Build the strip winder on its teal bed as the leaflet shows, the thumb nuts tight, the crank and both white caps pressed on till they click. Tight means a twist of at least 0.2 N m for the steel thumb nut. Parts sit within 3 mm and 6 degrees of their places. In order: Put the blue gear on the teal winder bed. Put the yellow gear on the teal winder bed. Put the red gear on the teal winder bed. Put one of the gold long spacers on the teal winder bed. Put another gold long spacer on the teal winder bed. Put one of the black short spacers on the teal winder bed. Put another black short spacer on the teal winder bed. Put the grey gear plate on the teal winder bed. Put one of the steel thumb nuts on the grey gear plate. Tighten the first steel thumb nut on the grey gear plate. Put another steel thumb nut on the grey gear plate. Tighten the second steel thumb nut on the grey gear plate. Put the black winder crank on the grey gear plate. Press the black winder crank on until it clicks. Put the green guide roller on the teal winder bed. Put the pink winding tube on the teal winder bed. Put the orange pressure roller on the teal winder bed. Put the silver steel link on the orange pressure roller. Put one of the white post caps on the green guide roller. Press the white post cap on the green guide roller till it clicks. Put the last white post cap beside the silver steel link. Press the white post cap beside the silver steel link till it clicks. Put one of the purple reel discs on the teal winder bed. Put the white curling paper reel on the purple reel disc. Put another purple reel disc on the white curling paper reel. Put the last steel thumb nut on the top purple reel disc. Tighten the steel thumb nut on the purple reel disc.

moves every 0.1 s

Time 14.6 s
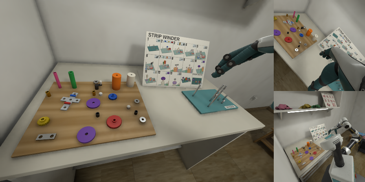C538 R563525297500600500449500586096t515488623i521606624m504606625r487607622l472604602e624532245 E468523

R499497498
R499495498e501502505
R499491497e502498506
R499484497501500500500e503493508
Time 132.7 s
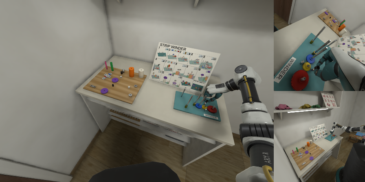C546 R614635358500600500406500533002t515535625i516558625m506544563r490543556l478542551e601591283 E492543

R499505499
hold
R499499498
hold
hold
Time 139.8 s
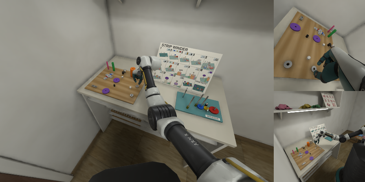C546 R500630398499600501425499567009t515530624i515564626m506543574r490540566l479539560e522597307 E492543

B524531550
B525532553
B521527544
R504497497 B512516526
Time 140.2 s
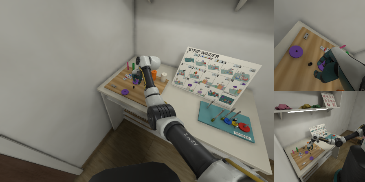C547 R501631397501600500425501566009t515530624i515564626m506543574r490540566l479539560e526596304 E492543

hold
hold
hold
hold
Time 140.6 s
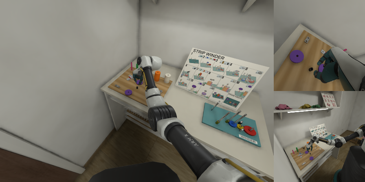C546 R501630398500600501425499567009t515530624i515564626m506543574r490540566l479539560e524597306 E492543

hold
hold
hold
hold
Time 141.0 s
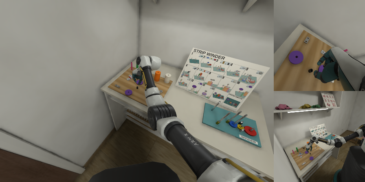C546 R501631398500600500425500567009t515530624i515564626m506543574r490540566l479539560e525596305 E492543

hold
hold
R499512499t500497500i500502499
R498525500
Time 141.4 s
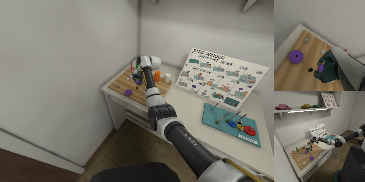C546 R501632398500600501425500567010t515529624i515564626m506543574r490540566l479539560e524597306 E492543

R499527499i500502500
R499519499500500500500
R499512499
R499508498
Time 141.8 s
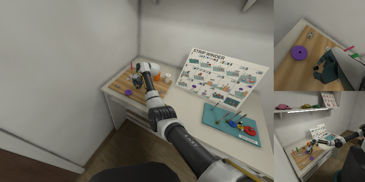C546 R501642398500600500425500567013t515527624i515566626m506543574r490540566l479539560e525598305 E492543

R499503499
hold
hold
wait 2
Rt500506500i500495500
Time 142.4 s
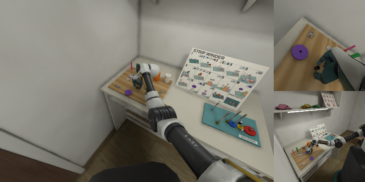C546 R501643398500600500425500567013t515527624i515566626m506543574r490540566l479539560e525598305 E492543

hold
Ri500494500
Rt500504500i500494500
Rt500504500i500494500
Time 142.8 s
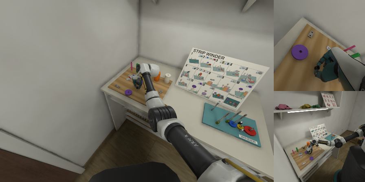C546 R501643398500600500425500567004t515533624i515560626m506543574r490540566l479539560e525598305 E492543

Rt500504500i501494500
Rt501503499i501496498
Rt501507497i501492496m500500497r500500497l500500498
R500496498t501508497l501500497
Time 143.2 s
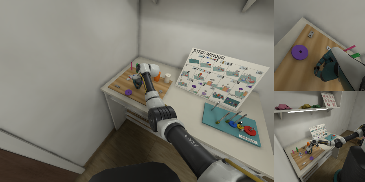C546 R501643398500600500425500567002t515533624i516558625m506543573r490540565l478539559e525598305 E492543

R502482498t501509498i501492498m500500497r500500497
R508468497t501509498m500500497r500500497l501501497
R523466494m500500497r500500497
R538474491500499500500m500500497r500500497l500500498
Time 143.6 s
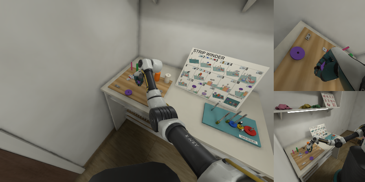C546 R505634397500600500425500567002t515534624i516558626m506544569r490540561l479540555e527599305 E492543

R549482489500498500500i502491497m500500497r500500497l500500498
R551485488499497500500
R552486488m500500497r500501498l500501498
R552486488500498500500
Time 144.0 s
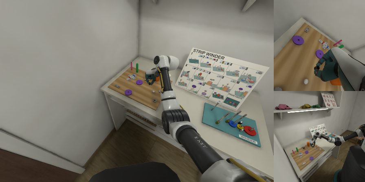C546 R526627393500600500424500564002t515534624i517557626m507544566r490540558l479540553e541603304 E492543

R552486488500498500500
R552486488499498500500m500501498r500501499l500501499
R553485488499498500500
R552486488500498500500
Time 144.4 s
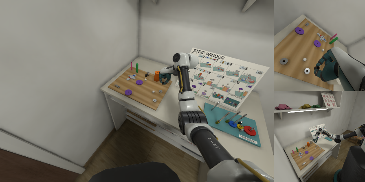C546 R548622388500600500422500562002t515534624i517557626m507545564r490541557l478541552e559603302 E492543

R552486488500498500500r499501499
R551486488500498500500
R552486488500498500500
R552486488500498500500
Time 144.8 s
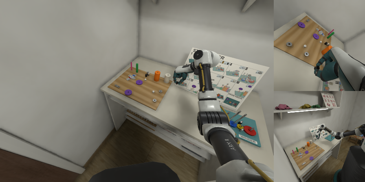C546 R570617384500600500420500560002t515534624i517557626m507545563r490542557l478542552e576598299 E492543

R552485488500498500500
R552485488500498500500
R552485488500498500500
R549487488500498500500
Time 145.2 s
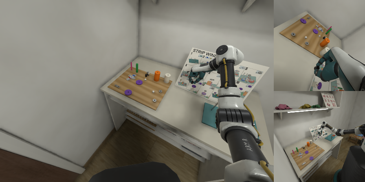C546 R592612379500600500418500557002t515534624i517557626m507545563r490542557l478542552e588589297 E492543

R530491492
R510495496t502508498
hold
hold
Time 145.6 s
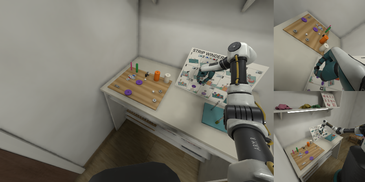C546 R600610377500600500417500557002t515534624i517557626m507545563r490542557l478542552e591585297 E492543

hold
hold
B498500496
B493501484
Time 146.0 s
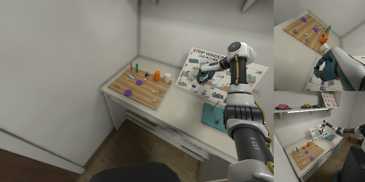C546 R600610377500600500417500557002t515534625i517557626m507545563r490542557l478542552e591585297 E492543

B487501467
B480502450
B475502438
B472503432
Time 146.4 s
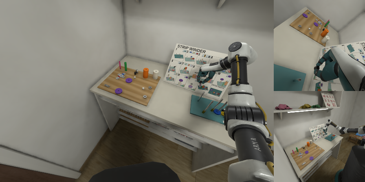C546 R601610377500600500417500556003t515534625i517557626m507545563r490542557l478542552e592585295 E492543

B472503432
Rt502509498i500493498 B474503437
B479502446
B485501461
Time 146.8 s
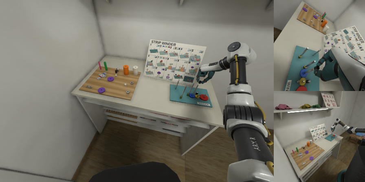C546 R600610378500600500418500557002t516534625i516558626m507545563r490542557l478542552e591585298 E492543

B492501479
hold
Rt501508497i501491497
hold
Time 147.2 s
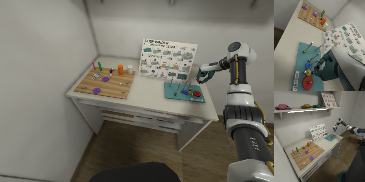C546 R600610378500600500418500557002t516535625i516558626m507545563r490542557l478542552e591585297 E492543

hold
hold
hold
hold
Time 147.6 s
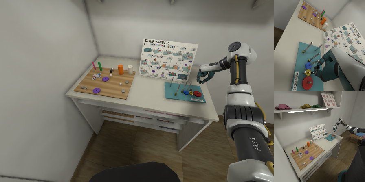C546 R600610378500600500418500557002t516534624i516558626m507545563r490542557l478542552e591585297 E492543

hold
hold
hold
R498510499
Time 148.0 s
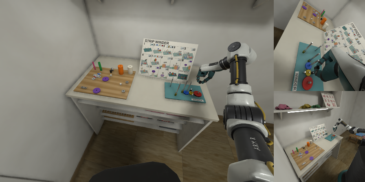C546 R600610378500600500418500557002t516534624i516558626m507545563r490542557l478542552e591585297 E492543

R496523500
R496533499
R498534499
R499535498
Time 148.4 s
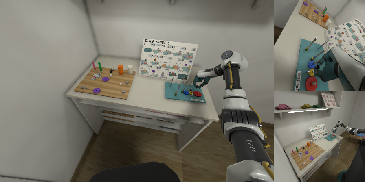C546 R600623378500600500418500557002t516534624i516558626m507545563r490542557l478542552e590589296 E492543

R499532498
R499520498t500508498
hold
hold
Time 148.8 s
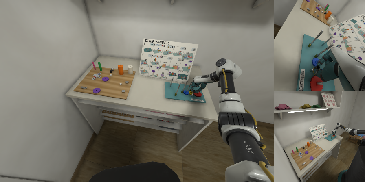C546 R599632378500600500417500557002t515534624i516558626m507545563r490542557l478542552e589592295 E492543

R499498498
hold
hold
R499503499500499500500
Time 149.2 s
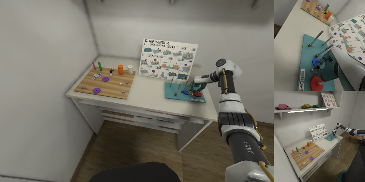C546 R600632378500600500417500556002t515534624i516558626m507545563r490542557l478542552e589592295 E492543

R499508499
R499510499
R499507498500500499500
R498503498
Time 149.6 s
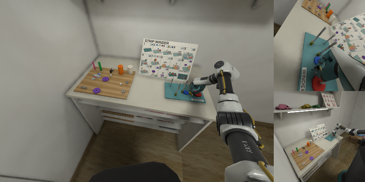C546 R600636378500600500417500556002t515534624i516558626m507545563r490542557l478542552e588592295 E492543

hold
hold
R498505499
R498511499
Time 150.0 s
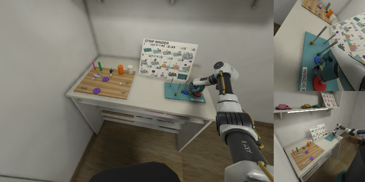C546 R600638378500600500417500556002t515534624i516558626m507545563r490542557l478542552e587593296 E492543

R498511499
R497508499
hold
hold
